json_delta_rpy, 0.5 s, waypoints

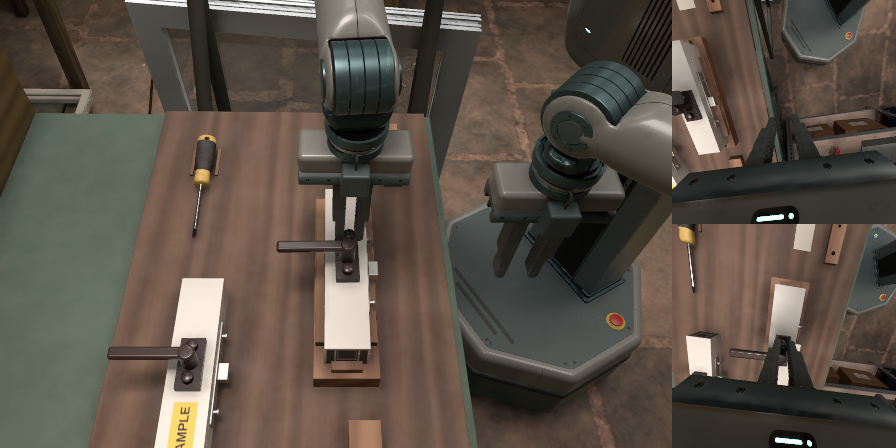R 647 58 141, 0 0 -100, -88 48 0, 14. L 500 219 165, 0 0 -100, -88 48 0, 30. Base. Camera 905 453 790, -30 -51 -80, -87 49 2

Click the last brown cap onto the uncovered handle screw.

{"right": {"position": {"x": 1.0, "y": -2.6, "z": -0.6}, "grip": 0.00}, "left": {"position": {"x": 0.3, "y": -1.5, "z": -0.2}, "rotation": {"roll": 0.0, "pitch": 0.1, "yaw": 0.0}}}
